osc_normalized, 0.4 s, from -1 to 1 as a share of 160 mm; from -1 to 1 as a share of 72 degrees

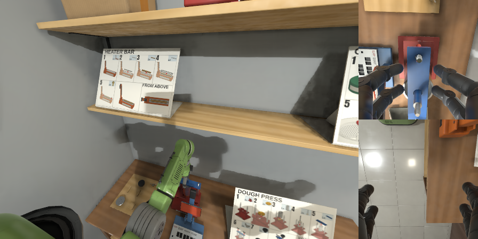R 219 -582 233, 0 0 -100, 100 3 0, 126, tips 18 -74 147, 18 74 147, -18 74 147, -18 -74 147. L 538 142 218, 0 0 -100, 100 2 0, 44, tips 18 30 147, 18 -30 146, -18 -30 147, -18 29 146. Base. Camera 119 27 872, 82 28 -49, 32 -95 0

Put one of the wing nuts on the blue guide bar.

[0.000, 0.000, 0.000, 0.000, 0.000, 0.000, -1.00, 0.000, 0.000, 0.000, 0.000, 0.000, 0.000, 0.000, 0.000, 0.000, 0.000, 0.000, 0.000, -0.007, 0.145, 0.110, 0.001, 0.000, 0.006, 0.80, 0.000, -0.105, -0.025, 0.000, 0.143, -0.036, 0.000, 0.147, -0.039, 0.000, -0.145, -0.036, 0.000, 0.000, 0.000]
